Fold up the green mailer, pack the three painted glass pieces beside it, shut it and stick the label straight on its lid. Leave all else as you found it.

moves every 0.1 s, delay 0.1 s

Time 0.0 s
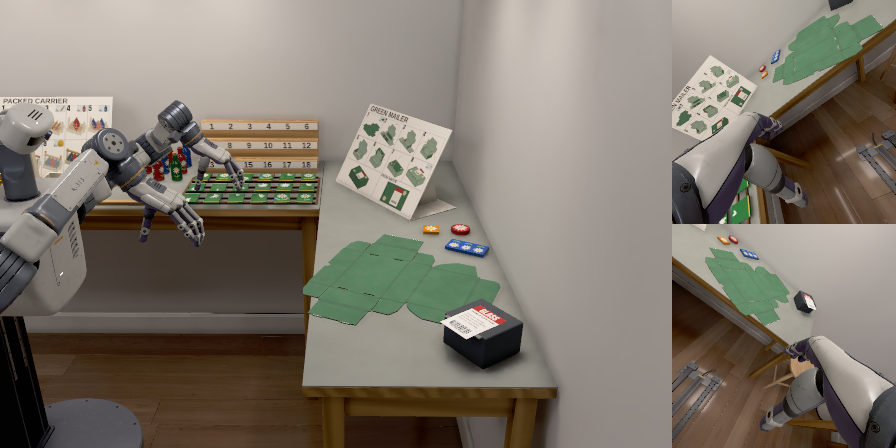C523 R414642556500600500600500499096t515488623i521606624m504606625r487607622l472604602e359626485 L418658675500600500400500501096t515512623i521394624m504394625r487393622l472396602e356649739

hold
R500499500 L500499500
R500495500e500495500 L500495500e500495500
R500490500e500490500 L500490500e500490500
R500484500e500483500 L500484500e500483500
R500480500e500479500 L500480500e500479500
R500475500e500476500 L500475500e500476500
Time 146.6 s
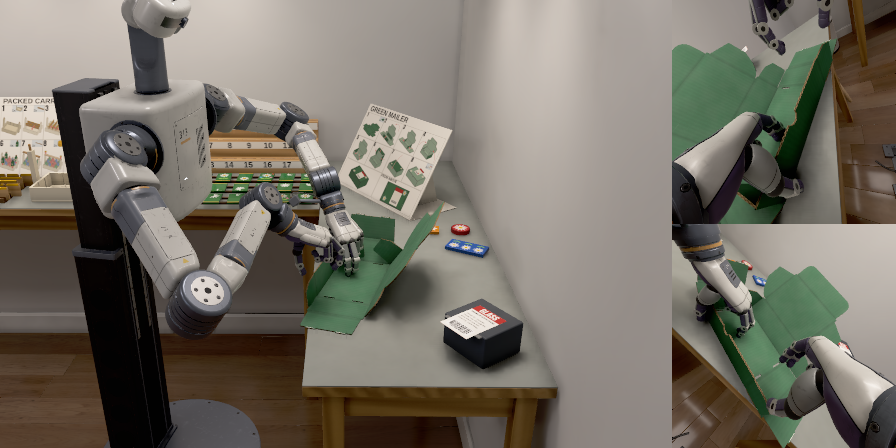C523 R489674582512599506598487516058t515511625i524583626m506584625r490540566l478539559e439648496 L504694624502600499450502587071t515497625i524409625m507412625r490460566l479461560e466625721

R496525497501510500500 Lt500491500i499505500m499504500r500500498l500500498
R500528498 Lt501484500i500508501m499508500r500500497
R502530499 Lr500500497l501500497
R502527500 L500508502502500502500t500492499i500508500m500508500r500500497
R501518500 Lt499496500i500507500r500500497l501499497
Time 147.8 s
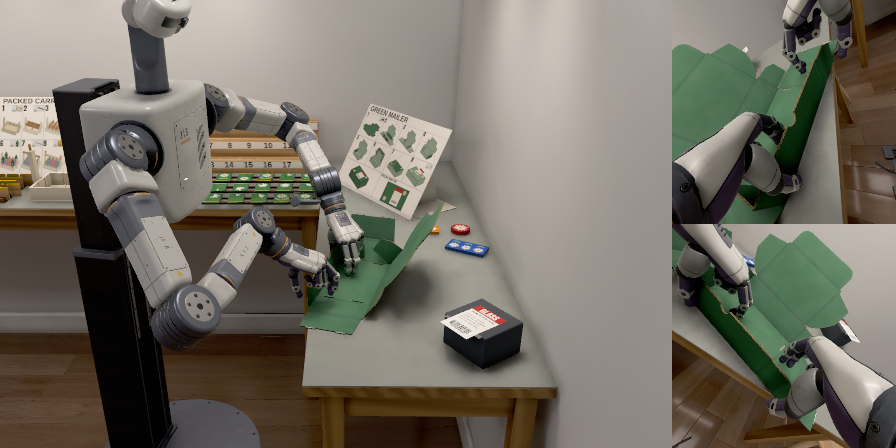C523 R487688581514599505599486504058t515511625i524583626m506584625r490540566l478539559e433655497 L504694624502600498450502587059t516490625i523412625m506419624r490459561l479460555e466625721

Lr500500502
Lt499501500
R501500501 Lr500500502
Lm500498501l501500501
hold
R509499498 L499509503
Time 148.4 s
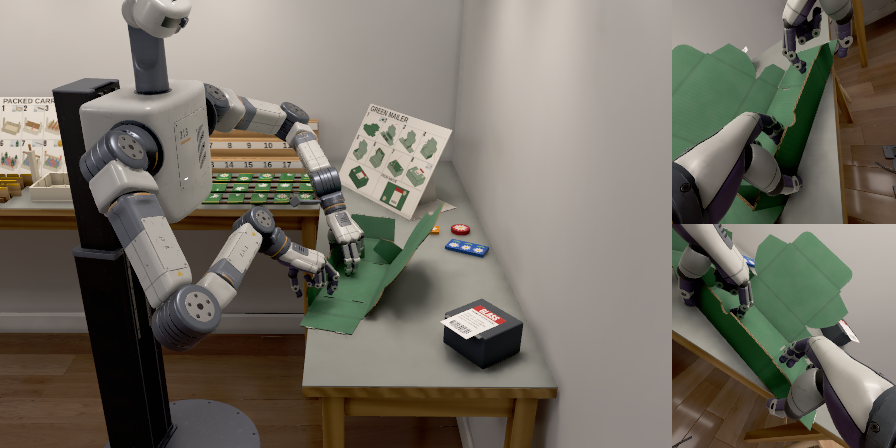C523 R487688581514599505599486504058t515511625i524583626m506584625r490540566l478539559e433655497 L504694624502600498450502587061t515492625i523412625m506419624r490459564l479460558e466625721

R520498496e509493498 L499511503
R530498495e513491499
R533499497e514491502
R533500502500501500500e514495508
R531500509e516498514 L499511503
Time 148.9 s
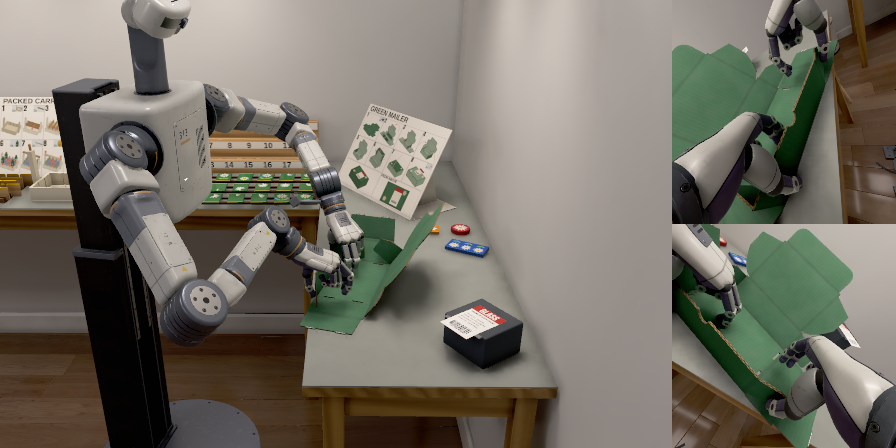C523 R497687579513599505599486504060t515509625i524583626m506584625r490540566l478539559e437652497 L504694624502600498450503587061t515492625i523412625m506420624r490459564l479460558e466625721

R527500516500504500500e519503523
R522499522500508500500e520507531
R513498527500513500500t500503500e519511539
R504497530500516500500e516513543
R499498524500513500500t501503500
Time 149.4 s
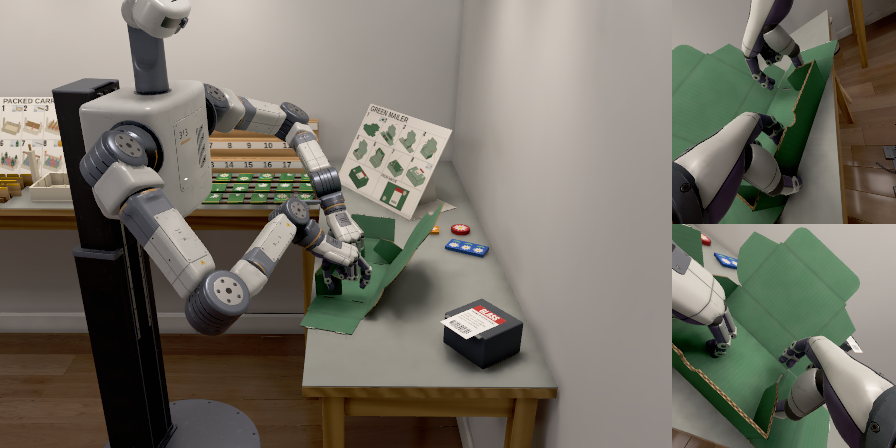C523 R507687588514599504599487492059t514510624i524583626m506584625r490540566l478539559e445653508 L504694624502600498450503587061t515492625i523412625m506420624r490459564l479460558e466625721

R498500513500508500500t502502500
R499502495500498500500
R500504477500488500500
R499505461503485501500t501499500
R497504452508488503500t501498500e470482439
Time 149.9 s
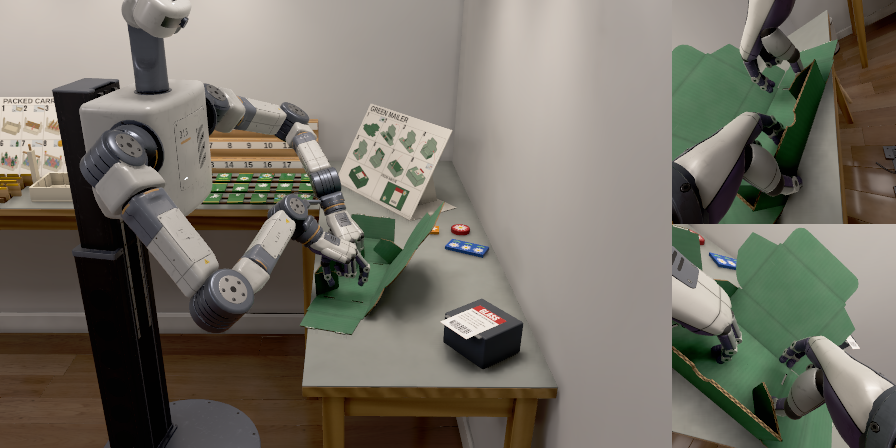C523 R506687586514599505599487494056t515512624i524583626m506584625r490540566l478539559e444654507 L504694624502600498450503587061t515492625i523412625m506420624r490459564l479460558e466625721

R494503448514495506500t500498500e462481440
R493502446517500508500e458478444
R498505449519504509500t499499500
R506507454519505508500
R518510465518505506500
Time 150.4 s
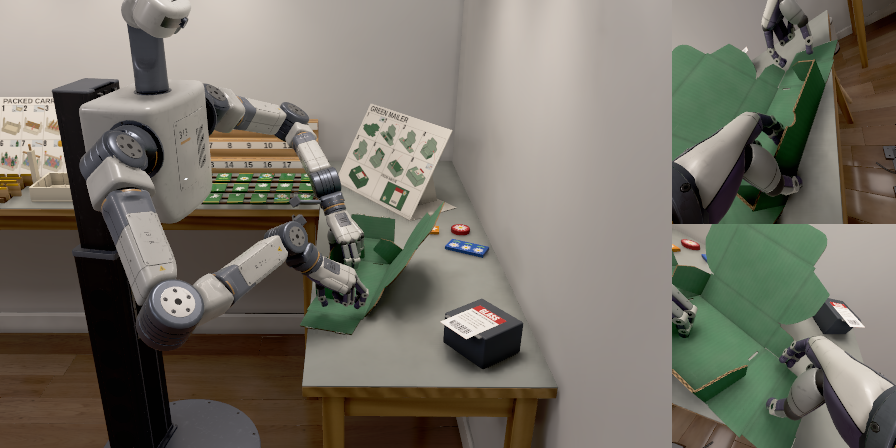C523 R503689563503595531600499493058t515510624i524583626m506584625r490540566l478539559e426645484 L504694624502600498450503587061t515492625i523412625m506420624r490459564l479460558e466625721

R529512477516504504500
R529511495511503502500
R523506513506501501500
R508498524499499500500
R495491524491496499500
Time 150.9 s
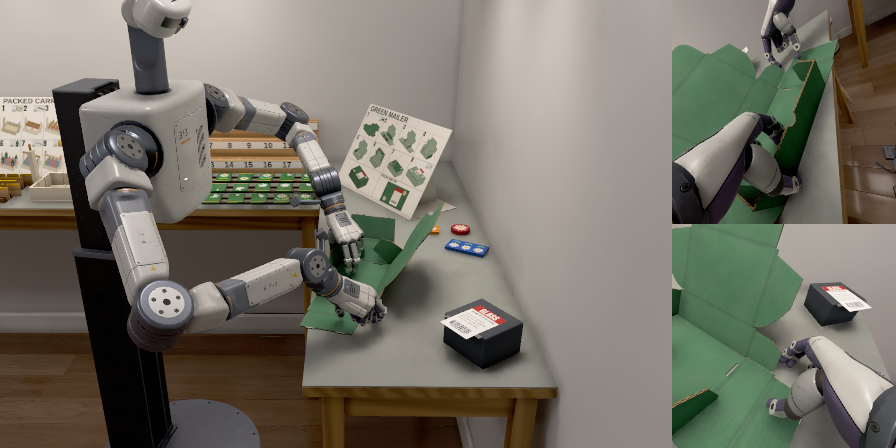C523 R513691561501589546599504490058t515510624i524583626m506584625r490540566l478539559e426645483 L504694624502600498450503587061t515492625i523412625m506420624r490459564l479460558e466625721

R486487520485493498500
R485485519482491498500e520494508
R486489521481494499500e525496514
R489493525482499500500
R492499528485507501500
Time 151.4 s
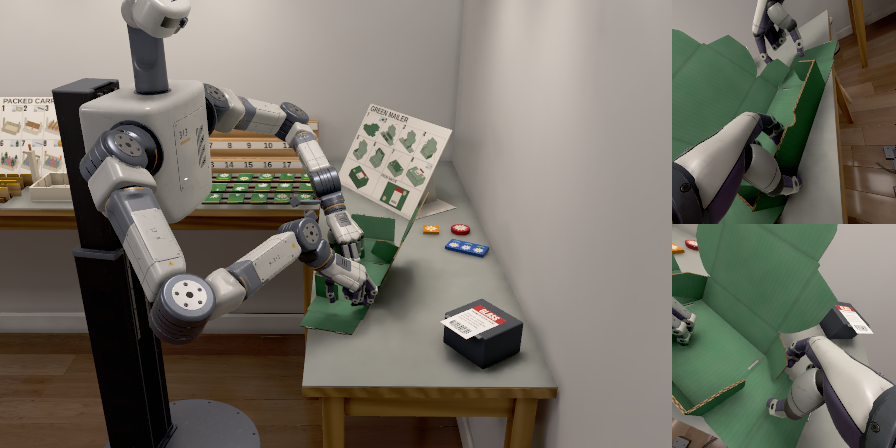C523 R506686571500598520600500498058t515510624i523583626m506584625r490540566l478539559e437645491 L504694624502600498450503587061t515492625i523412625m506420624r490459564l479460558e466625721

R496504530488513501500i501500500
R499507530491517501500
R501508529493517501500
R503508527495516501500
R505508526497513501500e517508538
